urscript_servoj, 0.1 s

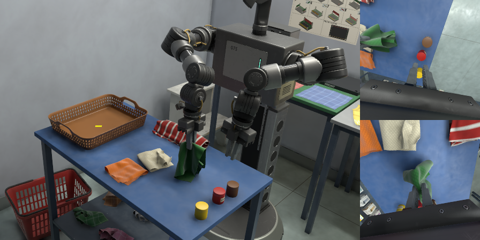R joints 104 -13 -110 65 -70 22 79, 547 78 138, 0 6 -100, -100 -2 0, 10. L joints 120 35 -125 100 -61 21 -26, 559 270 194, 7 -12 -99, 1 99 -12, 14. Torso joints 703. Base. Camera 1591 918 947, -67 -58 -47, -68 73 7
servoj([1.8118, -0.2331, -1.9209, 1.1339, -1.2295, 0.3909, 1.3819]) # right
rq_move(232) # right
servoj([2.0939, 0.6068, -2.1763, 1.7426, -1.0656, 0.3650, -0.4557]) # left
rq_move(223) # left
set_torso([0.703])
set_base([0.000, 0.000, 0.0000])

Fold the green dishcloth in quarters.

servoj([1.8331, -0.2035, -1.9073, 1.1564, -1.2410, 0.4084, 1.3620]) # right
rq_move(241) # right
servoj([2.0940, 0.6082, -2.1768, 1.7428, -1.0653, 0.3646, -0.4569]) # left
rq_move(221) # left
set_base([0.000, 0.000, 0.0003])
